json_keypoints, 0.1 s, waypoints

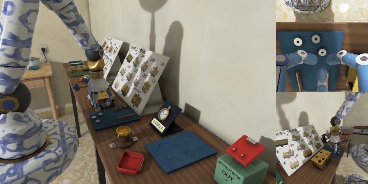R 353 155 911, 0 -1 -100, 49 87 -1, 20, tips 0 -18 133, 15 9 133, -16 9 133. Base. Camera 189 -604 1303, 39 84 -38, 90 -43 -1
{"arm": {"points": [352.8, 155.5, 1031.2, 342.8, 137.3, 911.3, 362.6, 172.1, 911.1], "thumb": [0.0, -18.2, 132.8], "index": [15.3, 9.2, 132.7], "middle": [-15.5, 9.1, 132.6]}, "base": [0.0, 0.0, 0.000]}

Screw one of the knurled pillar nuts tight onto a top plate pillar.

{"arm": {"points": [351.9, 156.2, 1004.6, 343.2, 137.1, 884.8, 360.4, 173.9, 884.5], "thumb": [0.0, -18.8, 132.3], "index": [15.5, 9.4, 132.8], "middle": [-15.7, 9.4, 132.8]}, "base": [0.3, 0.5, 0.000]}
